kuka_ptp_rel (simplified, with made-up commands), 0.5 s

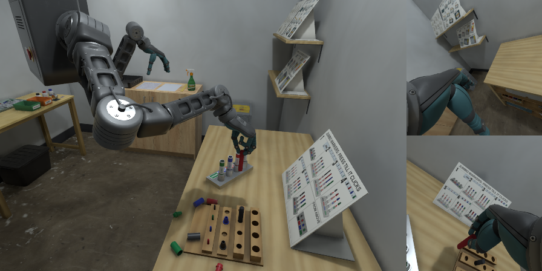R joints -26 56 17 113 22 -76 69, 412 -563 242, 0 -1 -100, 58 -82 0, 8, tips 15 34 124, 24 56 125, 6 57 125, -10 43 56. L joints 20 -7 -27 128 -16 -115 18, 454 70 420, 0 0 -100, -100 0 0, 96, tips 15 12 123, 21 -106 124, 4 -106 125, -13 -107 122. Torso joints 568. Camera -189 -1026 669, 59 67 -44, 76 -65 2

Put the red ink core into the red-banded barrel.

R: PTP_REL {A1 25.59, A2 -0.64, A3 -22.23, A4 -4.24, A5 -0.03, A6 -2.74, A7 -5.53}
R: GRIP(0.0)
